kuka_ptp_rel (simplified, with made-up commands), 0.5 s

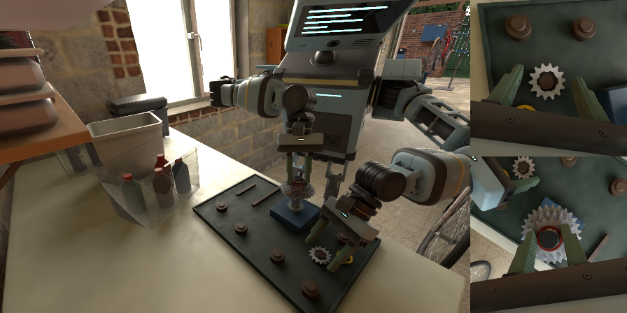R joints 121 9 -88 89 -102 80 54, 538 60 148, 32 17 -93, 47 -88 0, 34. L joints 96 40 -76 90 -113 54 12, 646 159 36, 47 -37 -80, -62 -79 0, 68. Torso joints 411. Base. Camera 1036 188 480, -74 -49 -46, -53 85 -5

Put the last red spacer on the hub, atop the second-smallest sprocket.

R: PTP_REL {A1 0.07, A2 0.15, A3 0.12, A4 0.36, A5 -0.04, A6 0.02, A7 0.20}
R: GRIP(45.1)
L: PTP_REL {A1 -0.02, A2 0.05, A3 -0.01, A4 0.15, A5 -0.08, A6 0.02, A7 0.11}
L: GRIP(42.4)
